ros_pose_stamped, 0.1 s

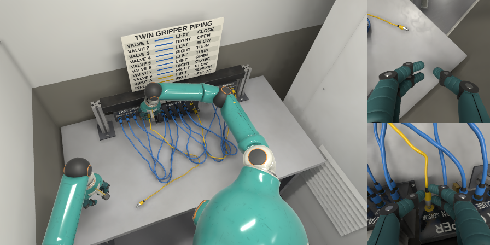R 621 -257 125, 26 -6 -96, 65 75 13, 6, tips 0 -15 145, 12 7 146, -12 11 146. L 504 175 202, 1 0 -100, 0 100 0, 15, tips 0 17 146, 12 -16 146, -12 -15 147. Base. Camera 86 278 1128, 31 -49 -82, -83 -56 2
right_pose: {position: {x: 0.6211, y: -0.2575, z: 0.1252}, orientation: {x: 0.356, y: 0.925, z: 0.020, w: 0.131}}
right_gripper: {position: 0.0062}
right_thumb: {thumb_x: 0.0000, thumb_y: -0.0145, thumb_z: 0.1451}
right_index: {index_x: 0.0115, index_y: 0.0067, index_z: 0.1463}
right_middle: {middle_x: -0.0115, middle_y: 0.0109, middle_z: 0.1456}
left_pose: {position: {x: 0.5036, y: 0.1754, z: 0.2020}, orientation: {x: -0.002, y: 1.000, z: 0.002, w: 0.004}}
left_gripper: {position: 0.0152}
left_thumb: {thumb_x: 0.0000, thumb_y: 0.0167, thumb_z: 0.1459}
left_index: {index_x: 0.0115, index_y: -0.0160, index_z: 0.1463}
left_middle: {middle_x: -0.0115, middle_y: -0.0153, middle_z: 0.1467}
base: {forward: 0.0000, left: 0.0000, turn_left: 0.000}

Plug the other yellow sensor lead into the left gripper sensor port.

right_pose: {position: {x: 0.6214, y: -0.2576, z: 0.1245}, orientation: {x: 0.356, y: 0.925, z: 0.019, w: 0.130}}
right_gripper: {position: 0.0000}
right_thumb: {thumb_x: 0.0000, thumb_y: -0.0014, thumb_z: 0.1398}
right_index: {index_x: 0.0115, index_y: -0.0032, index_z: 0.1425}
right_middle: {middle_x: -0.0115, middle_y: 0.0026, middle_z: 0.1427}
left_pose: {position: {x: 0.5037, y: 0.1754, z: 0.2018}, orientation: {x: -0.002, y: 1.000, z: 0.002, w: 0.004}}
left_thumb: {thumb_x: 0.0000, thumb_y: 0.0175, thumb_z: 0.1457}
left_index: {index_x: 0.0115, index_y: -0.0167, index_z: 0.1465}
left_middle: {middle_x: -0.0115, middle_y: -0.0152, middle_z: 0.1467}
